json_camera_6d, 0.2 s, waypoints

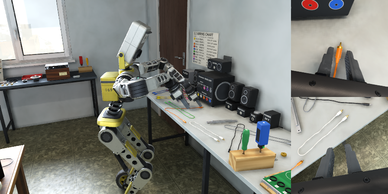R 242 51 1317, 60 77 22, -8 33 -94, 23. L 435 61 1817, 60 75 27, 2 33 -94, 24. Base. Camera 698, -4 -94 -33
{"right": {"position": [0.242, 0.051, 1.317], "rotation": [0.798, -0.544, -0.258, -0.081, 0.328, -0.941], "gripper": 0.023}, "left": {"position": [0.435, 0.061, 1.817], "rotation": [0.798, -0.575, -0.180, 0.023, 0.328, -0.945], "gripper": 0.024}, "base": [0.000, 0.000, 0.000]}

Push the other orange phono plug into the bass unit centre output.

{"right": {"position": [0.242, 0.050, 1.317], "rotation": [0.798, -0.544, -0.258, -0.081, 0.328, -0.941], "gripper": 0.023}, "left": {"position": [0.437, 0.071, 1.820], "rotation": [0.797, -0.577, -0.181, 0.022, 0.327, -0.945], "gripper": 0.024}, "base": [0.000, 0.000, 0.000]}
